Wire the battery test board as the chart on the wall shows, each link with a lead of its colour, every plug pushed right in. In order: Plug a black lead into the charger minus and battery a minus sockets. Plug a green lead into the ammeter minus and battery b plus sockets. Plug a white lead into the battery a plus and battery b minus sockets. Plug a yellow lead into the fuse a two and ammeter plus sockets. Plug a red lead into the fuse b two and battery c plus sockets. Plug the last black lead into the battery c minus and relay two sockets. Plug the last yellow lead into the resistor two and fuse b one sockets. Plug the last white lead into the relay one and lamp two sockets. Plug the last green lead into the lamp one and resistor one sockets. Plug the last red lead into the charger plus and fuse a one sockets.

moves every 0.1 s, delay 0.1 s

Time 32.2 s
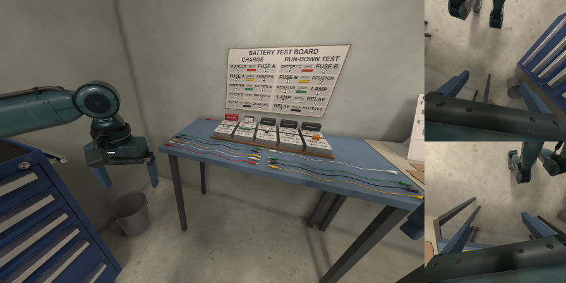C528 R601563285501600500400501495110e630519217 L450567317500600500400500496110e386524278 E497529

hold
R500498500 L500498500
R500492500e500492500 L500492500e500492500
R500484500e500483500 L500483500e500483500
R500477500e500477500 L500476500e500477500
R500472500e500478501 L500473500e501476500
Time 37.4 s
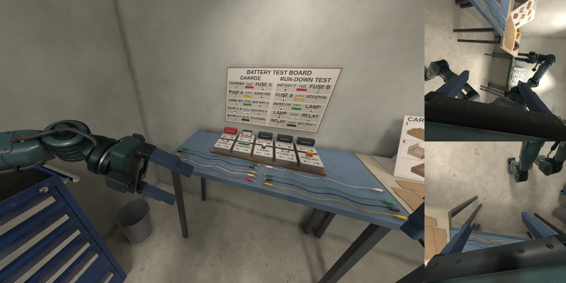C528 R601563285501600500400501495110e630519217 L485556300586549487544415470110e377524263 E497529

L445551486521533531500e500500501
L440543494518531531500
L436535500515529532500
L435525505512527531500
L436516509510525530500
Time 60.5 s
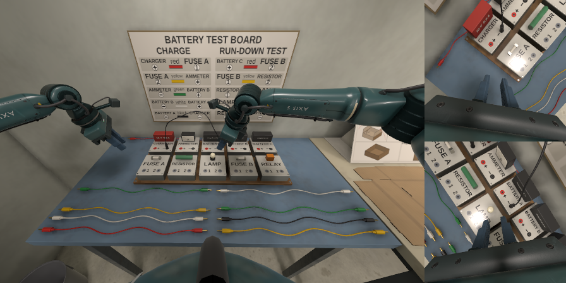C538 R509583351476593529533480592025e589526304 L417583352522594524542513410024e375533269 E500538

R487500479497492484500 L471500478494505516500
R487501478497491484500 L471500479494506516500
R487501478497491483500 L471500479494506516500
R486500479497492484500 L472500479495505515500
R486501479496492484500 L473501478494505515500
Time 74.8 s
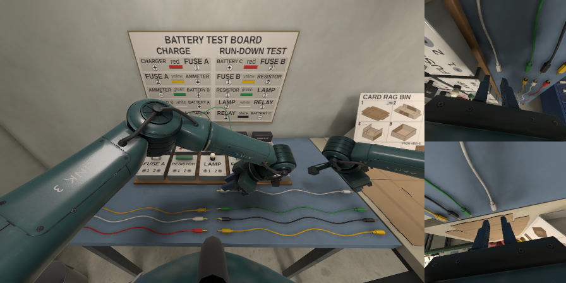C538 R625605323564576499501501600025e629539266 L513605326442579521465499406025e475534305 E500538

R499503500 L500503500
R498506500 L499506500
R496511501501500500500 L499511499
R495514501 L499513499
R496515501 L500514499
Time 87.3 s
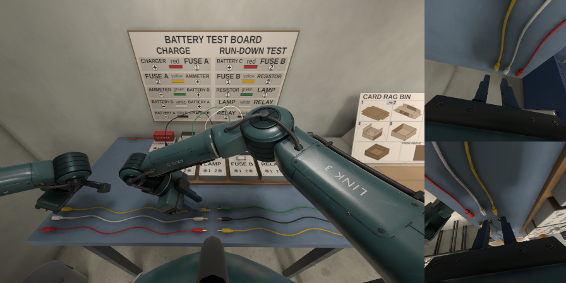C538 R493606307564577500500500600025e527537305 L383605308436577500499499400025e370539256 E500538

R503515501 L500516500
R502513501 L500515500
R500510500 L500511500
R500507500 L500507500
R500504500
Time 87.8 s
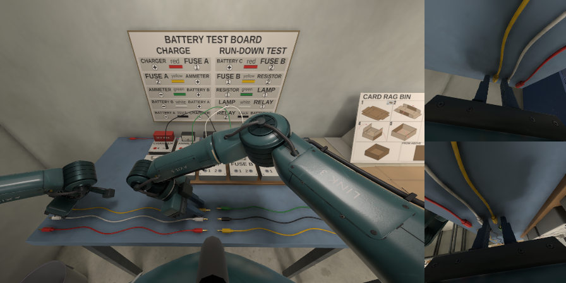C538 R494613308564577500500500600025e527541305 L383613309435576500500500400025e371540258 E500538

hold
hold
R499500500500500500476 L499501500500500500475
L500500500
hold
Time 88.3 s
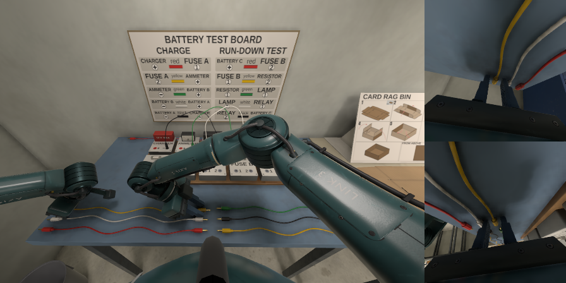C538 R494614308564577500500500600021e527541305 L383614309436576500500500400023e371540259 E500538

hold
hold
hold
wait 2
R501496500 L500496500
R501491501501501501500 L501492501500499499500
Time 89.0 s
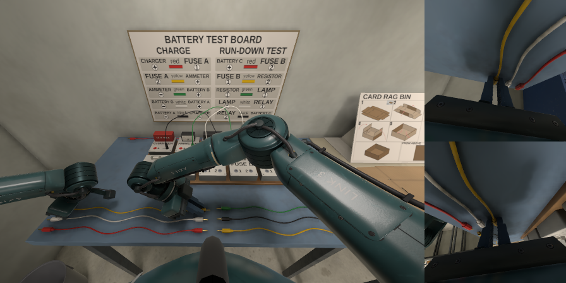C538 R494614308564577500500500600011e527541305 L383614309435576500500500400010e371540259 E500538

R501484503502502503500 L502485502501499497500
R502479505503503505500 L504479504502498494500
R503472508505505509500 L507472506503497491500
R503469510506507512500 L509468508504495488500
R503467513508509513500 L512467509505494486500
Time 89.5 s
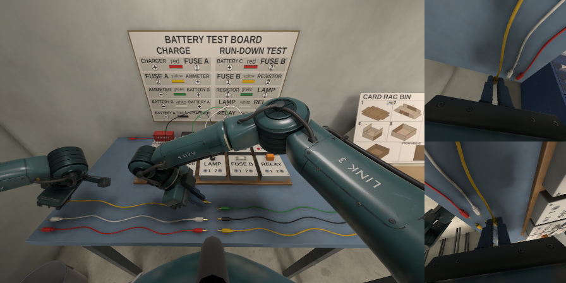C538 R495603310556583501506494600011e533534307 L385603311444583501503504400010e369539254 E500538

R502466514508509514500 L514467510506494484500
R500466514508509514500 L515467509506494484500
R499466515509509514500 L517467509506494485500
R498466516509509514500 L518467509505495485500
R497466517509509515500 L520468509505494484500
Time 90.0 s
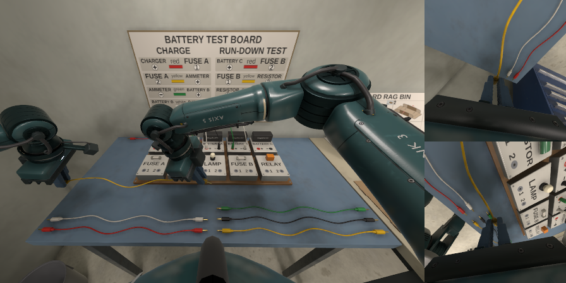C538 R495585317533594508525483595011e549521309 L393585315469595506516511402010e368537249 E500538

R497470519508509515500 L523471510506494484500e501491500
R498474523508508515500 L526474513506494484500
R500480527509508514500 L529480517506495484500
R501485531509509514500 L533486520506495484500
R501489535509509515500 L537490522506494484500
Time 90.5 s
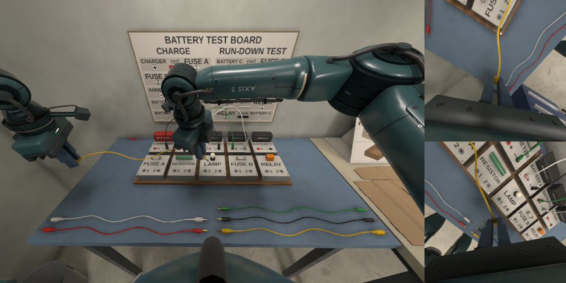C538 R494571329509598520545478587011e562515308 L407571322497599514530514406010e369533251 E500538

R502493537509509515500 L539494524506494484500
R501498538509509515500 L540498524506494484500
R499502538509509515500 L542503523506495484500
R497507538509508514500e512511501 L542507523506495484500
R496511537509508514500 L541510521506495484500
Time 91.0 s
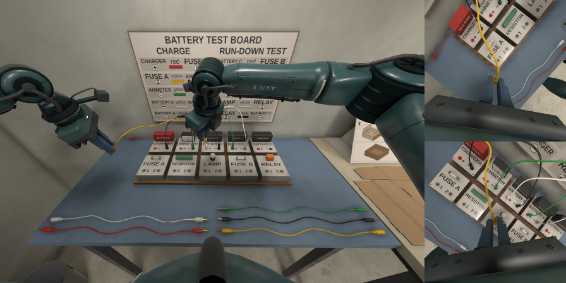C538 R494569348487593535564481574011e572518307 L428570334523594525544513411010e371531259 E500538

R490516534509509515500 L537515517506494484500e503502508
R482519529509509514500 L532519513506494484500
R474522524509508513500 L523522507506495485500
R469525519508507513500 L516525502506496486500
R468524514507507512500 L510524500505496488500
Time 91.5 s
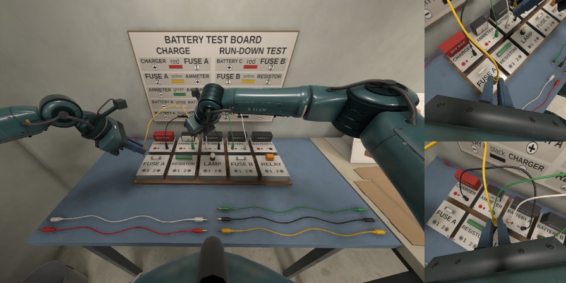C538 R485579364472581552578488561011e571527310 L445579341545581537555508417010e372533263 E500538

R469523511507506510500 L509523498504496489500
R471521510506505509500 L508521498504496491500
R474518509505505508500 L508518498503497492500
R478516508504504507500 L507516499503498492500
R481514507504503506500 L505514499502498493500
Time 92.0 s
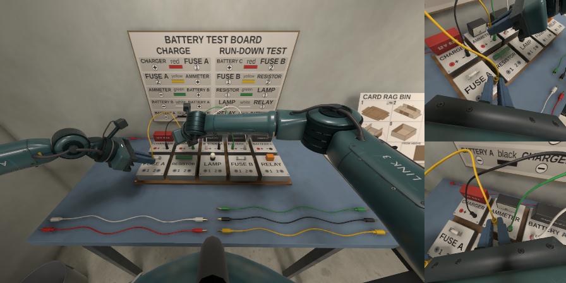C538 R470589371464569563586497552011e560539312 L449590341556569546562503421010e371539259 E500538

R486510505503502505500 L503510499502498495500
R492506502502502503500 L503505499
R496502501 L502502500500500499500
L501501500
hold
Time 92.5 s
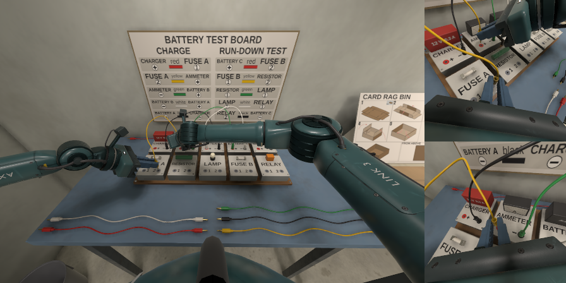C538 R465593373463564567587500549011e555544312 L451594341559565548563500423010e370541258 E500538

hold
R501501500 L499501500
R502503500501500501500 L499501500501500499500
R502504499 L499502500
R502504499501500501500 L499502500500500499500
R501506499500500501500 L499504500500500499500
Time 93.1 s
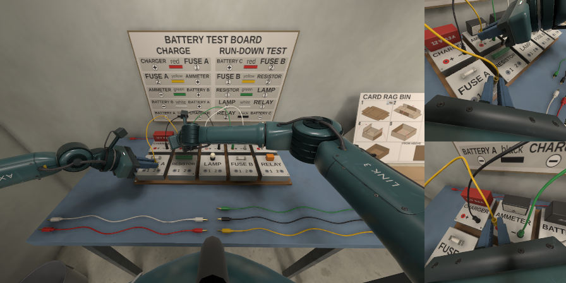C538 R466594372462563567587500549011e556545312 L450594341560564549563500423010e370541258 E500538

R501508500 L500506500
R500510500 L500510500
R500512500e499504499 L500513500
R500514500e498506499 L500514500
R500517500e498506499 L500516499
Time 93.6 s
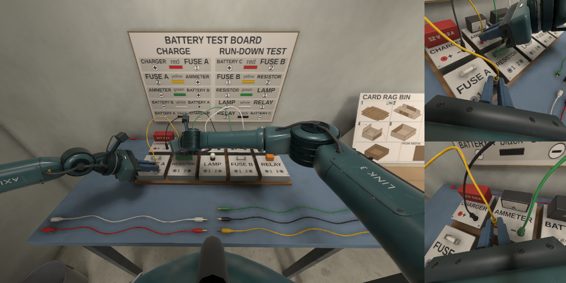C538 R466599373461562568587501549011e556548312 L450598341560562550563500423010e370542259 E500538

R500519500e497509499 L500517500
R500520499 L499519499
R500518500 L499519499
R500516499 L499515499
R500509500 L499508499
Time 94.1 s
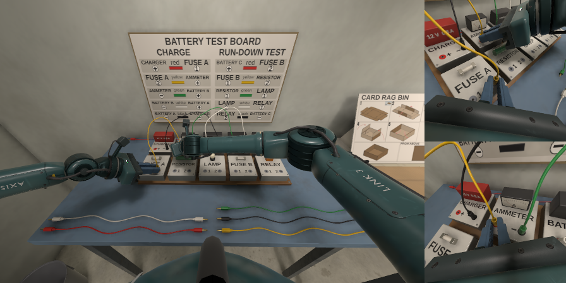C538 R466601373461560570587501549011e555551312 L450601342561560551564501423011e370543260 E500538

R500503500 L499502499
R501501500 L499501499
hold
hold
L500500500500500500500
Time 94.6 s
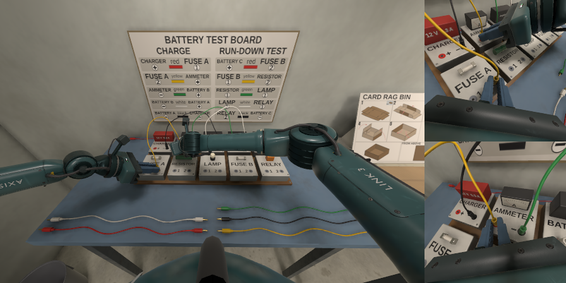C538 R466601372461562568587501549011e556549311 L450600341560563549563500423011e371543259 E500538

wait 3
R500501499500500500514 L500500500500500500514
hold
R500500500 L499500499499500501500
hold
L500500500
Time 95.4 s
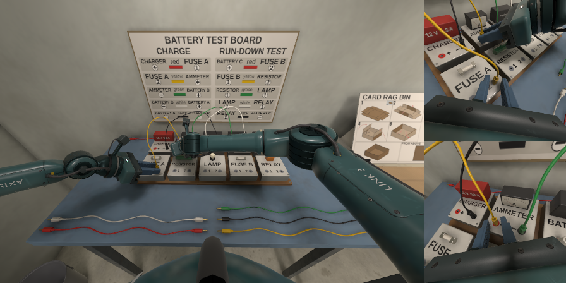C538 R466601372461562568587501549025e556550311 L450601341560563549563500423025e371543259 E500538

hold
R500499500 L500500500
R501497498 L498498499
R502495495 L496495497
R504491492499500499500 L493491495
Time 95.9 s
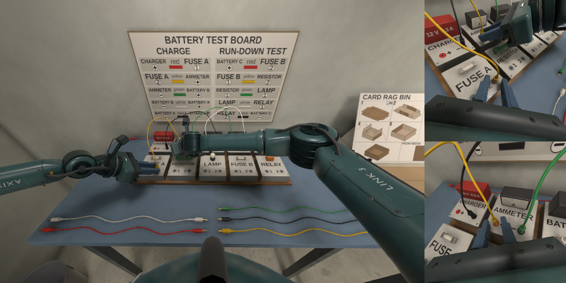C538 R467600372461563568587501549025e556549311 L449600341560563549563500423025e371542258 E500538

R507487489498499498500 L489487493499501502500
R511482485497498496500 L483483492498502505500
R515479482496496493500 L479479493497503508500
R518477479493494490500 L473478493496504511500
R520478476491493487500 L469478494495505514500
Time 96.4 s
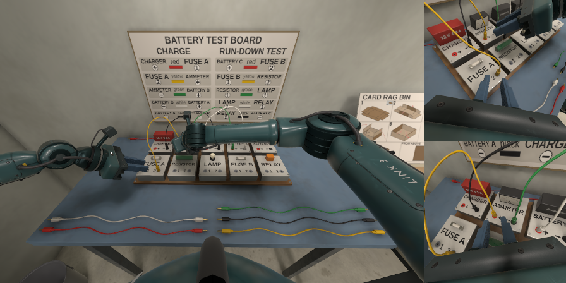C538 R472592364464569563585497553025e562542312 L441591337556570545561503421025e369541251 E500538

R520480474490492486500 L467480493495505516500
R519484472490491485500 L467485491494505517500
R517490469490491484500e504475496 L467491487494506517500
R515496467490492484500 L468496484494506516500
R513499465490492485500 L467499482494506517500
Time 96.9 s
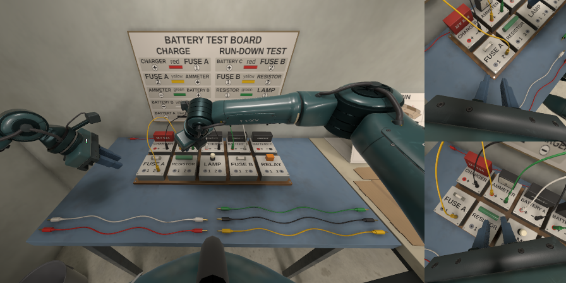C538 R482583349476586545574485566025e567528310 L424583331537587533550511414025e368538247 E500538

R512501464489491485500 L468501481494506517500
R512503465489492485500 L470503480493506517500
R511505465490492485500 L471505480493505517500
R509507467490491485500 L472507481494505517500
R509509468490491484500 L474510481494506517500
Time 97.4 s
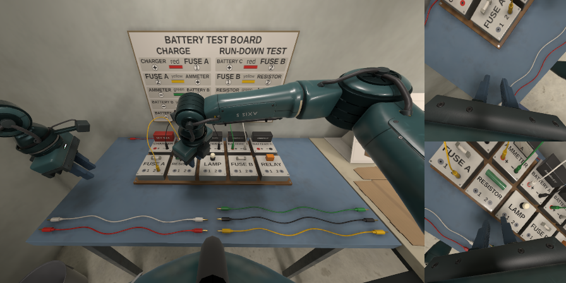C538 R489584331496596526558480579025e565522310 L408584321511597520537514408025e367539244 E500538

R508513470490492484500 L475513482494506517500
R507515471490492485500 L476515482494506517500
R506515472490492485500 L478515482494506517500
R505515472490492485500 L479514481494506517500
R504515472490492485500 L480515481494506517500
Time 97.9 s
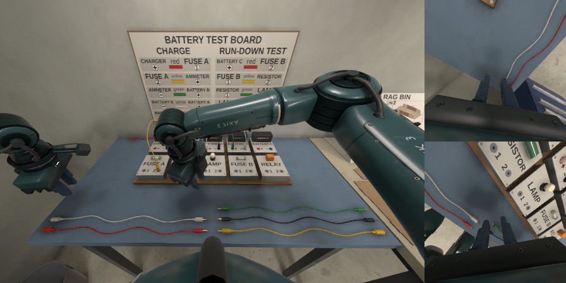C538 R493591315521597510539482590025e555523310 L395592312482598510522514403025e367540241 E500538

R503515473490492485500 L482515481494506516500
R501515473490491485500 L483515480494506516500
R500516473490491485500 L484515480494506517500
R498515474490492485500 L485514480494506517500
R498514476491492486500 L488513480494505516500
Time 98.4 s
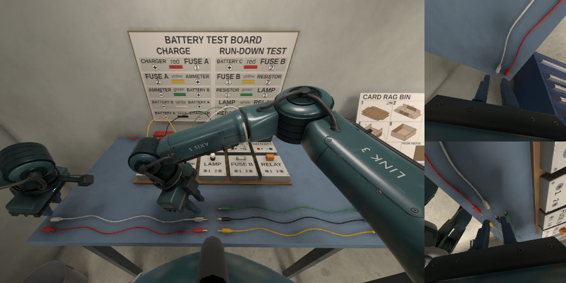C538 R494599301547588498521491597025e541529309 L386600301454589503508508401025e367541239 E500538

R497512479492493488500 L490512482495505514500
R497511483493494489500 L493510485496504512500
R498507489495496492500 L495507490497503508500
R499504493497498496500 L497504494498502504500
R499502496499499499500
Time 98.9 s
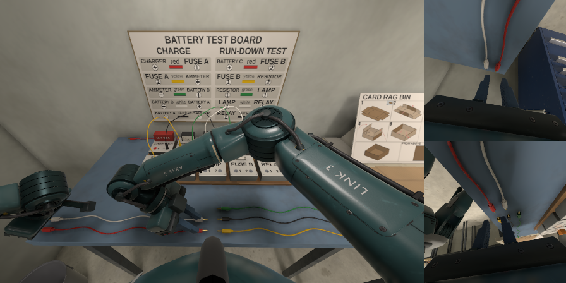C538 R493605293564577494510500600025e527537305 L381605293436577501499501400025e367542240 E500538

hold
hold
R500503501 L499503500
R501507501 L499507501500499501500
R501511501 L498512501
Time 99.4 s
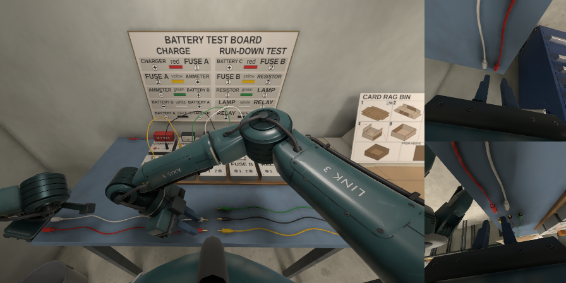C538 R492606292564577494509500600025e526538305 L381606293436577501499500400025e367542239 E500538

R501514501 L498515502
R500515501 L499515501
R500513501 L500514500
R500510500 L500510500
R500507500 L500507500
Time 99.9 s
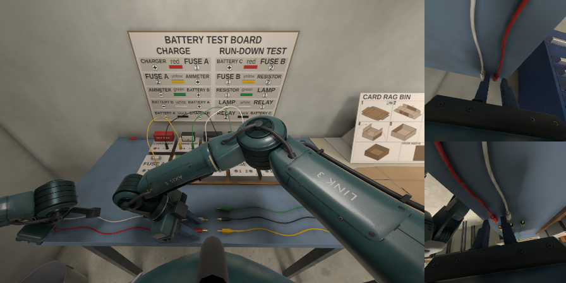C538 R493613293564577494509500600025e526542304 L380613294435576500500500400025e367543243 E500538

hold
hold
R500500500501500500476 L500500500500500500476
hold
R500500500500500500500
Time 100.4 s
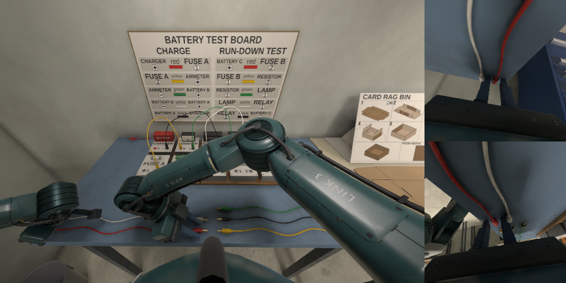C538 R493614293564577494509500600020e525543304 L380615294435576500500500400017e367543243 E500538

hold
hold
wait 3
R501496500 L501496501
R502492501 L502492501500500499500
R506484504501501503500 L507485503501499497500
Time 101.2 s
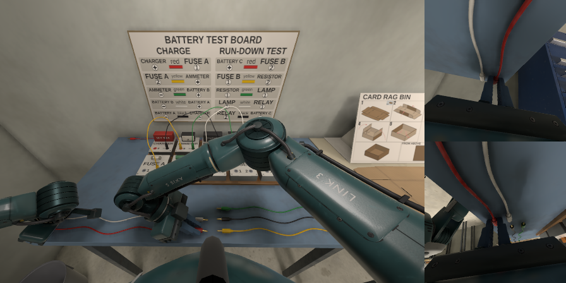C538 R493613293564577494509500600011e525542304 L381614294435576500500500400011e367543243 E500538

R511478507501501505500 L513478506502498495500
R519471511502502508500 L523471510503497492500
R525467514503502510500e544464510 L530467512504496490500
R529464517503502512500e551456506 L535465514504495488500
R530463519503503513500e554460501 L538465515504495487500
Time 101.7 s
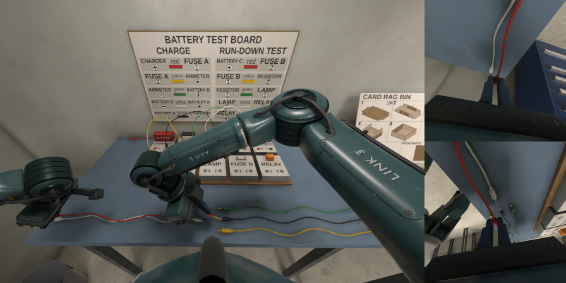C538 R502599298553585496512497599011e540530309 L391600298446584502505505400011e367542244 E500538

R529463519503503513500e559471498 L539465515505495487500
R528464519504503513500e558479494 L540466515505495487500
R527465520504502512500e556483490 L541466515505495487500
R526467520504502512500e553486486 L542468514504495487500
R527471521503503512500 L544472515504496487500
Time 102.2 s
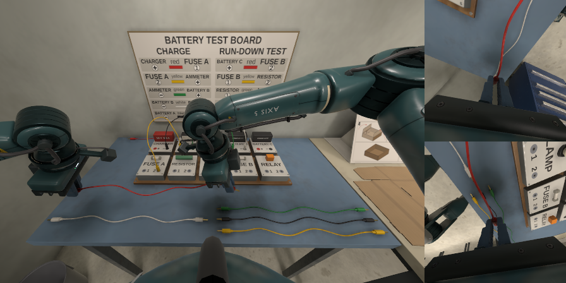C538 R517580308531595500517494598011e570515307 L413581306467594505516511402011e370537256 E500538

R529476521503503512500 L546477516505496487500e512487528
R531483523504502512500 L550484516505496487500e515488530
R531489524504502512500 L552490517505495487500e518489531
R531494525503503512500 L553494517505495488500
R531495526503502512500 L554495517505496488500
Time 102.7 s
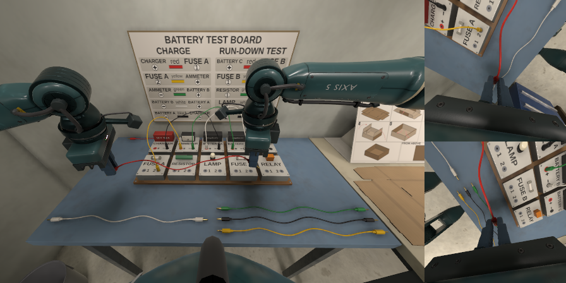C538 R532570319508600505523493597011e597515297 L439571314489599511527514405011e377531272 E500538

R531496525504502511500 L555496517504496488500
R530496525504502511500 L555497517504496487500
R528497525503503511500 L554497516505496488500
R528497525503503512500 L555497516505496488500
R527499524504502511500 L555498516505497488500e528498524
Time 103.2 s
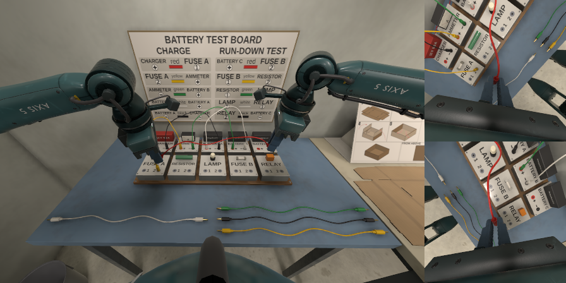C538 R547568332487599511529493596011e614523286 L468569322508598519537514408011e390529289 E500538

R527501524504502511500 L555501515505497488500e528499522
R525502524504502511500 L554503514504496489500
R524504525503502511500 L555505514504496489500
R523506524503502511500 L554505514505496489500
R523506524503503511500 L554505514505496488500
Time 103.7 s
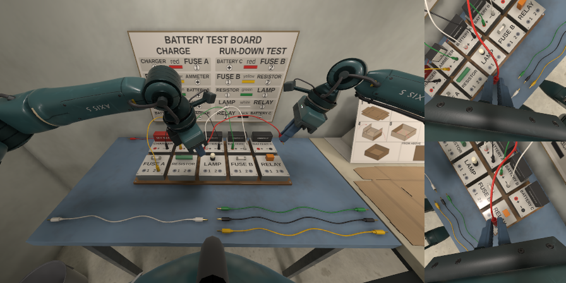C538 R560569345468593517533494594011e622530278 L497570330526593527546513412011e407530301 E500538

R522505524503503510500 L554505514504497488500
R522505524504502510500 L555506514504497489500
R520506524504502510500 L553507514504496490500
R517507523503502511500 L551507512505496490500
R509510520503502510500 L541509510505496490500e527511506
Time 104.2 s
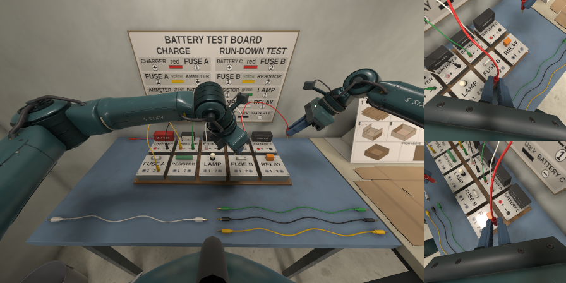C538 R571572358451584524538495592011e624535275 L526573337541584535554509416011e426535309 E500538

R501514518503502509500 L531513508504497490500e518513504
R491517514503502507500e497507503 L518517506503498491500e507516501
R484520512502501506500 L509520504503498493500
R479520510502501506500 L503520503503497494500
R478522509502501507500 L501521502503497494500
